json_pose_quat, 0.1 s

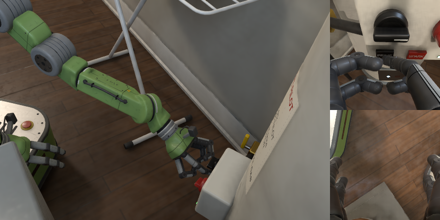R 367 -120 469, 16 33 -93, 93 27 26, 126, tips 18 -74 147, 18 74 147, -18 74 147, -18 -74 147. L 829 -7 448, 83 -30 -47, -34 -94 0, 0, tips 0 1 148, 18 -11 108, -18 -11 108, -18 11 108. Camera 755 -485 1206, -9 66 -75, 97 22 7
{"right": {"position": [0.367, -0.120, 0.469], "rotation": [0.032, -0.576, -0.795, -0.187], "gripper": 0.126, "thumb": [0.018, -0.074, 0.147], "index": [0.018, 0.074, 0.147], "middle": [-0.018, 0.074, 0.147], "ring": [-0.018, -0.074, 0.147]}, "left": {"position": [0.829, -0.007, 0.448], "rotation": [0.088, 0.844, -0.150, 0.507], "gripper": 0.000, "thumb": [0.000, 0.001, 0.148], "index": [0.018, -0.011, 0.108], "middle": [-0.018, -0.011, 0.108], "ring": [-0.018, 0.011, 0.108]}}

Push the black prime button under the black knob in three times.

{"right": {"position": [0.367, -0.121, 0.469], "rotation": [0.033, -0.577, -0.795, -0.186]}, "left": {"position": [0.839, -0.010, 0.447], "thumb": [0.000, 0.000, 0.147], "index": [0.018, -0.012, 0.109]}}
